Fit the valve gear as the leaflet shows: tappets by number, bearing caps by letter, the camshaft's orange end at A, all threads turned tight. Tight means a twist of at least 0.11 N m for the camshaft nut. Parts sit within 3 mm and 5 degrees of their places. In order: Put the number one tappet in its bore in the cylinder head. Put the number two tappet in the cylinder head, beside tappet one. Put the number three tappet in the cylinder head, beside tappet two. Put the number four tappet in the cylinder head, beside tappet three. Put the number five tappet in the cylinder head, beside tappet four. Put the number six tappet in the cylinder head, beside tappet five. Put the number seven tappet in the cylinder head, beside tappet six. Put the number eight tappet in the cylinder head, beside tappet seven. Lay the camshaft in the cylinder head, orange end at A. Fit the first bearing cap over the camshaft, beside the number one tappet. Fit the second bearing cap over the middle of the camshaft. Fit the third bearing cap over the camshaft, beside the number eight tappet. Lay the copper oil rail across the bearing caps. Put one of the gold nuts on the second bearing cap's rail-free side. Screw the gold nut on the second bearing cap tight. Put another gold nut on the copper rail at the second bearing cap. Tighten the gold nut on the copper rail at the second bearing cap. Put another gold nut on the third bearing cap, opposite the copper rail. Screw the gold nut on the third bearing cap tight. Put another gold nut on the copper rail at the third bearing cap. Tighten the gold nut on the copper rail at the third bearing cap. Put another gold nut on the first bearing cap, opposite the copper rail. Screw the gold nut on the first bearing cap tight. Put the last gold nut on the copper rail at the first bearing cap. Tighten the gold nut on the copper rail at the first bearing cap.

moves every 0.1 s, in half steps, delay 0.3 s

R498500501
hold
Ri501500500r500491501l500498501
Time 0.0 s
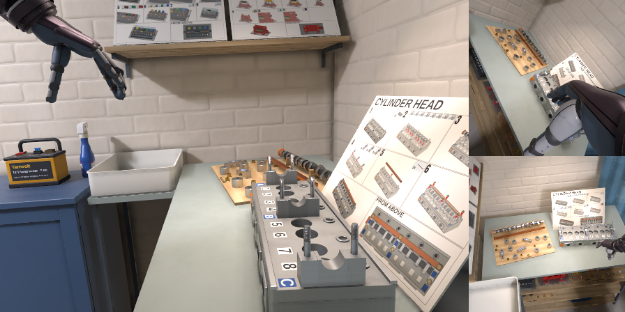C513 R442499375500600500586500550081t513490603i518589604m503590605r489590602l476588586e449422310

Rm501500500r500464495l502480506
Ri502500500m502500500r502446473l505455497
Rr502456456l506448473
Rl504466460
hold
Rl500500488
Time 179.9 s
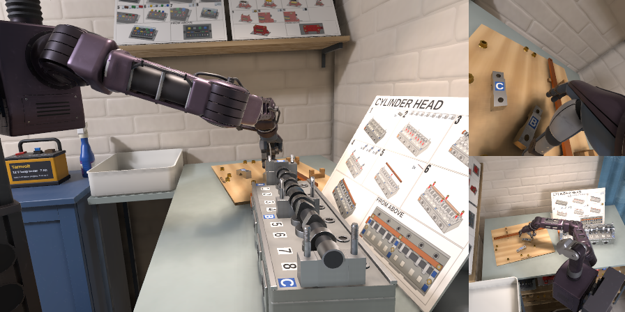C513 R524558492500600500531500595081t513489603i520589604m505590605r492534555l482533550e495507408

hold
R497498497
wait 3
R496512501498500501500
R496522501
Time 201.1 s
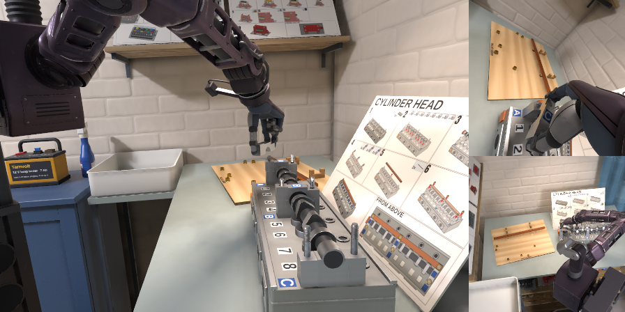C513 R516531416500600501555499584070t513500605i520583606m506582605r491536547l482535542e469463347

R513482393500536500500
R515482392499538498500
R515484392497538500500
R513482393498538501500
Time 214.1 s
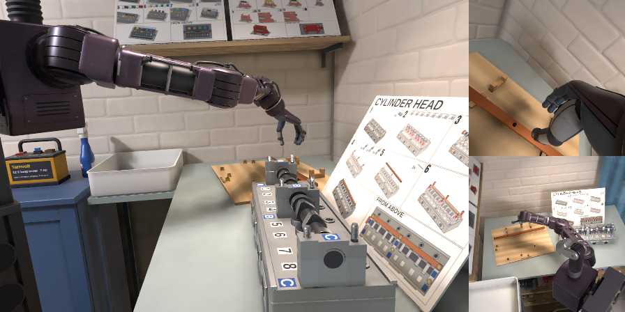C513 R543546503499600505597500523036t513515604i518564605m504563605r490564602l477566591e493498431

R497534500
R497518500
R497508500
hold
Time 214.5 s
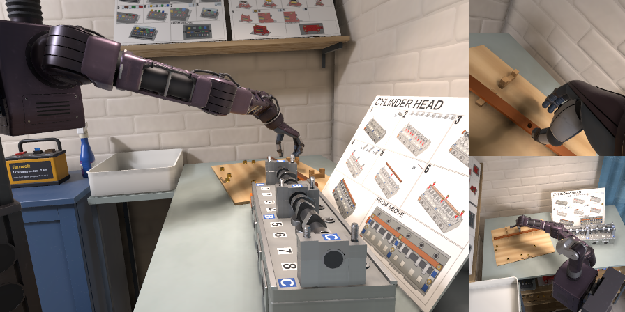C513 R543556506499600505597500523036t513515604i518564605m504563605r490564602l477566591e489502438

hold
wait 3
R495498497
hold
R496498495
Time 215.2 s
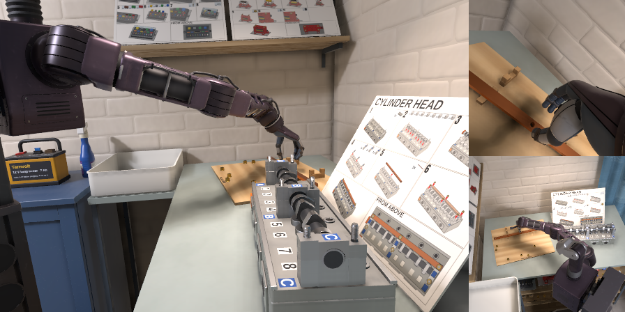C513 R543558506499600505597500523036t513515604i518564605m504563605r490564602l477566591e488504439

hold
hold
hold
R497508503
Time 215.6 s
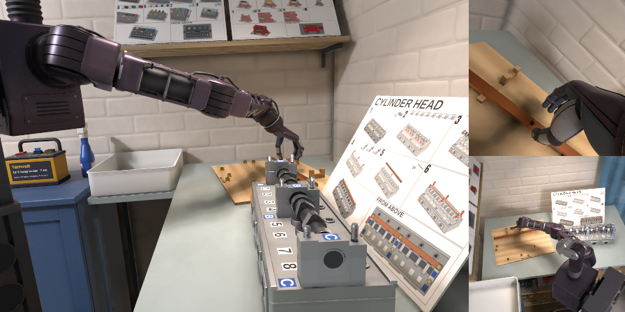C513 R543558506499600505597500523036t513515604i518564605m504563605r490564602l477566591e488504438

R497520503
R498526501
R497526500
R497526500
R497526500
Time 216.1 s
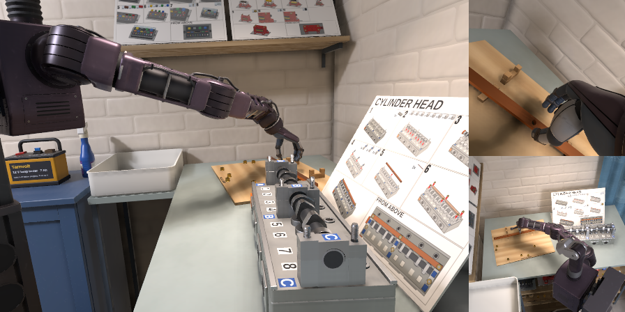C513 R543560506499600505597500523036t513515604i518564605m504563605r490564602l477566591e488505439

R497520500
R497512500
R499504498500500500500
hold
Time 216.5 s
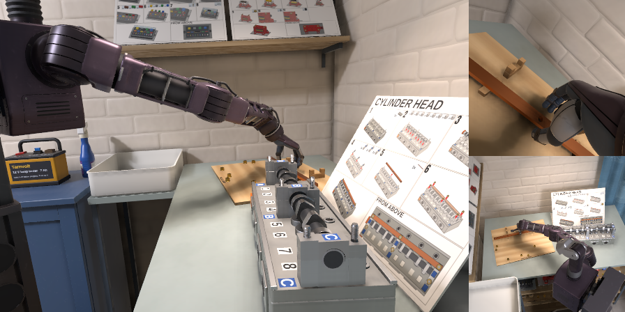C513 R543566506499600505597500523036t513515604i518564605m504563605r490564602l477566591e486507441

hold
Rt500505500i500495500m500495500r500495500l500494500
hold
Ri500495500m500495500r500495500l500494500
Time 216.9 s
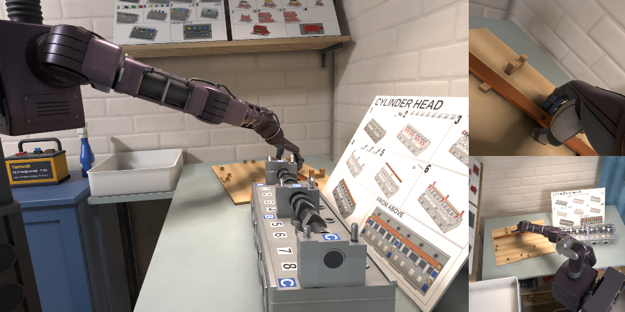C513 R543568506499600505597500523036t513515604i518564605m504563605r490564602l477566591e485508442

Rt500504500i500495500m500495500r500494500l500495500
Rt500503500i500495500m500495500r500494500l500495500
Rt500504500i500495500m500495500r500494500l500495500
Rt500504500i500495500m500495500r500494500l500496500
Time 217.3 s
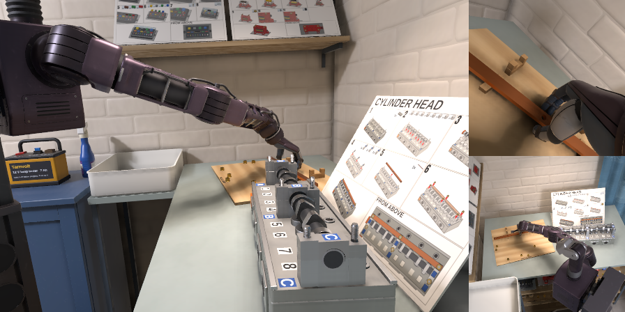C513 R543568506499600505597500523026t513520604i518559605m504558605r490559602l477560591e485508442

Rt500504500i500495500m500495500r500494500l500495500
Rt500504500i500495500m500494500r500499500l500496500
Rt500499500m500500499r500501499l500496500
Rt500508498i500497499m500498499r500497499l500496500
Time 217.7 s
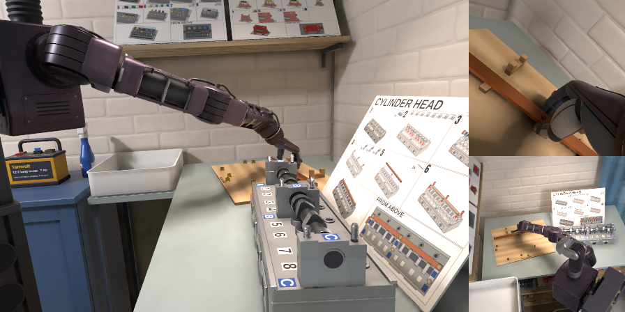C513 R543568506499600505597500523017t513523604i518553605m504553606r490552603l477554591e485508442

Rt501515496i500494498m500497498r500497499
Rt502520493i499491496m500495498r500498499
R497494500r500497499
R497488500t502519494i499490497m500494498l500498500
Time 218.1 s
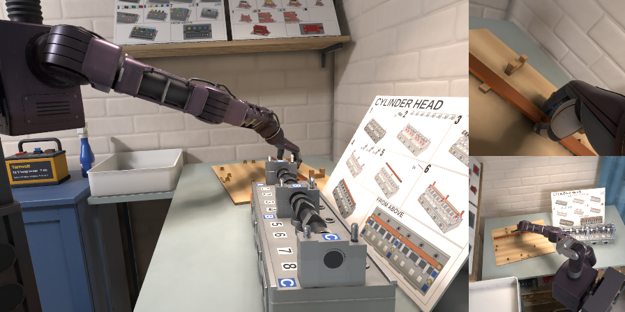C513 R543568506499600505597500523015t513523605i518551606m504551605r489551602l477549591e485508442

R497480500t501518494i500489496r501497499
R497474500i500488496
R497466500t499517494
R497460500
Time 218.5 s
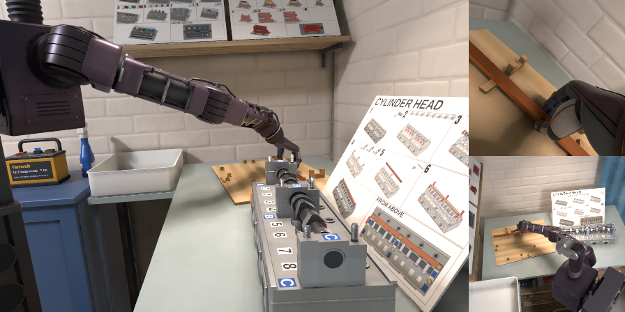C513 R543567506499600505597500523013t514526604i517552606m503551605r489549602l477547591e485507442

R497462500
R497470500
R497482500
hold
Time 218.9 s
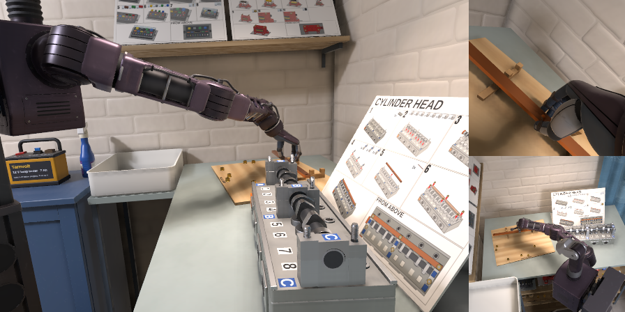C513 R543560506499600505597500523013t514526604i518551606m503551606r490550602l477546591e487505439

hold
R496486495
R495474488
R497466471
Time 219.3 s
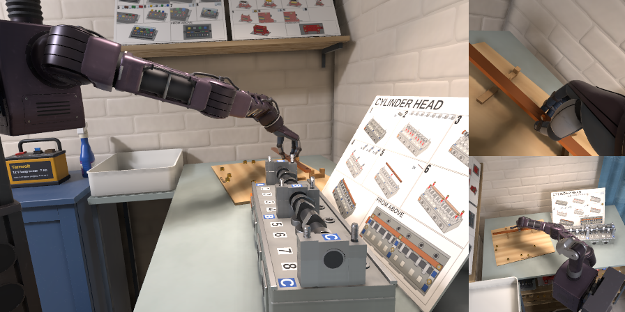C513 R543558506499600505597500523013t514526604i518551606m503551606r490550602l477546591e488504438

R494464455
R492466434500502500500t498517494r500499500
R493466418
R491466404500502500500
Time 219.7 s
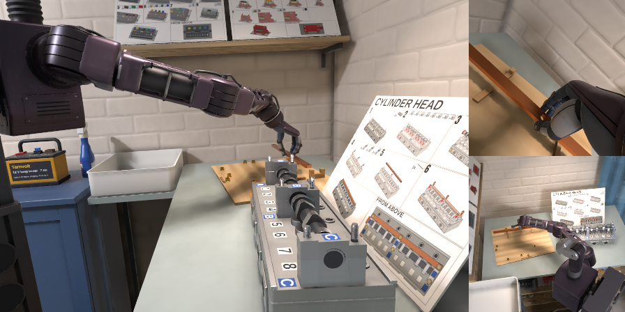C513 R543553502499600505597500523013t514526604i518551606m503551606r490550602l477546591e491503434

R489466395501502502500e517480385
R488468391501504502500r500497499e510474386
R490466390500504500500e502470389
R491466391e494466391
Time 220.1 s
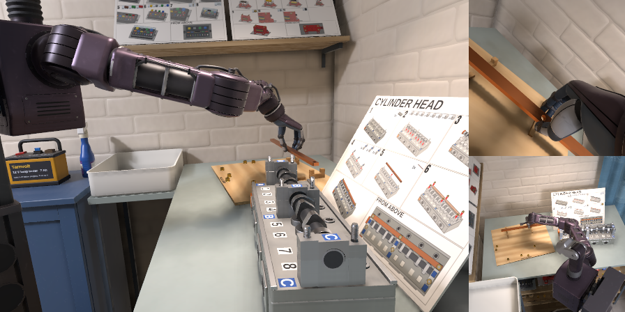C513 R541546485500600506598499521013t513525604i518551606m503551606r490551602l477546591e496502415

R490466390500502500500
R490466390500504500500
R490466390
R491466391
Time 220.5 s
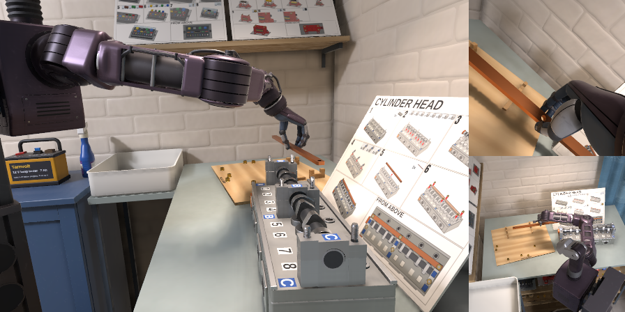C513 R540540462500600506598498519013t513525604i518551606m503551606r490550602l477546591e497496392

R491466391500504500500
R489466392
R491466391500504500500
R491466391
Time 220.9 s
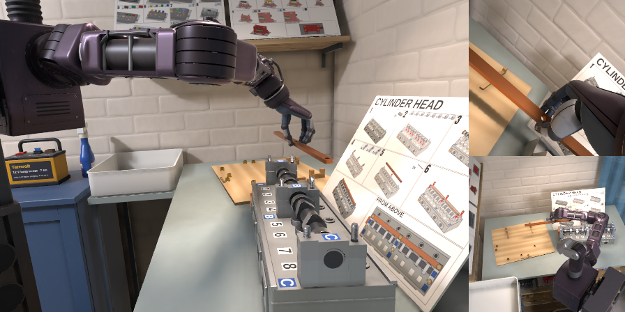C513 R538533440501600506598498517013t513525604i518551606m503551606r490550602l477546591e491487371

R491466394500502500500e434442435
R491466394500504500500e432452442
R491466394
R492470398500504500500
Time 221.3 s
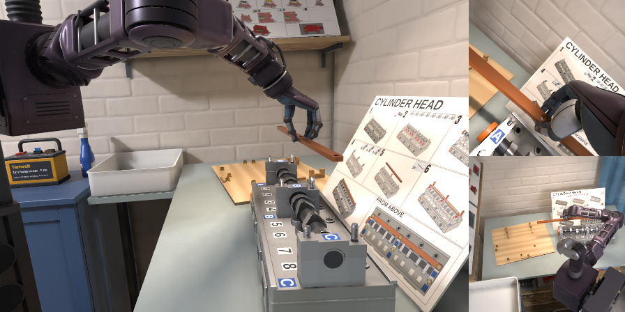C513 R537527417501600507599498515013t513525604i518551606m503551606r490550602l477546591e480473355

R492474405
R493484413500502500500
R494500423500502500500
R496522441
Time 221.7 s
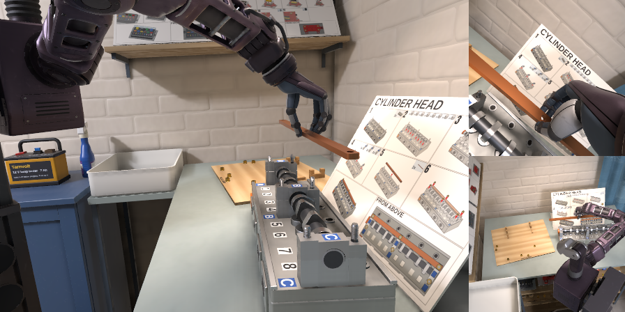C513 R535521395502600507599497512013t512525604i518551606m503551606r490550602l477546591e465464344

R497538461
R498544481
R498540494
R498532501
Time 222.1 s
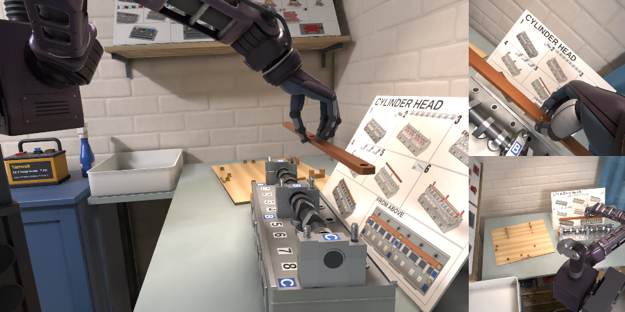C513 R534523380502600507599497511013t512525604i518551606m503551606r490550602l477546591e456459339

R498524501
R498512501
hold
hold
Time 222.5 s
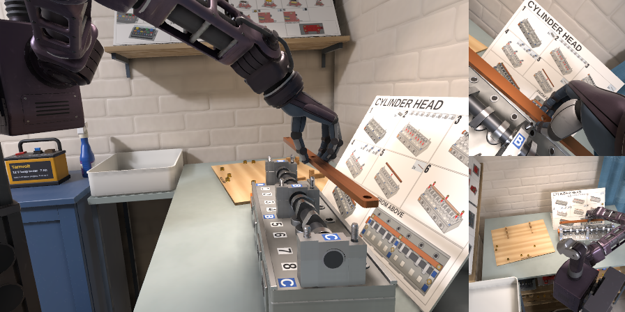C513 R534531378502600507599497512013t512525604i518551606m503551606r490550602l477546591e457461339

hold
Rt501517494r500497499
R499500506
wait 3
R498506504497506500500
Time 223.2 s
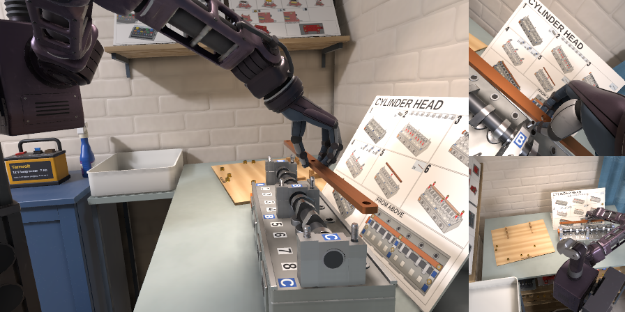C513 R534532378502600507599497511013t513525604i518551606m503551606r489550602l477546591e458462339

R497514505494510499500
R499516506
R498514504
R498508501
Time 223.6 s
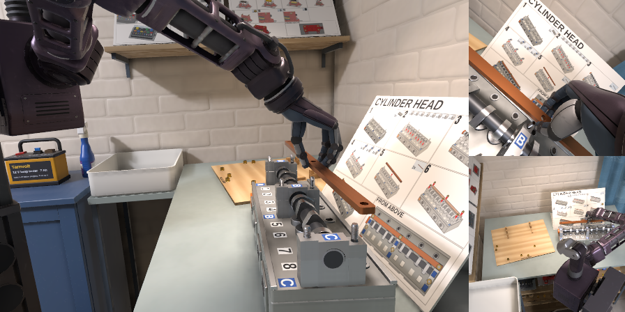C513 R534533379502600507599497510013t513525604i518551606m503551606r489550602l477546591e458462340

R497502503
hold
hold
R500498503
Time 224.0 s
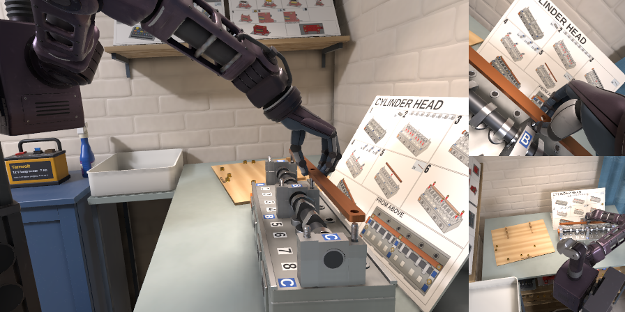C513 R534536379502600505600497507013t513525604i518551606m503550606r489550602l477546591e459464340

hold
R500500503
R498502501
R498506501
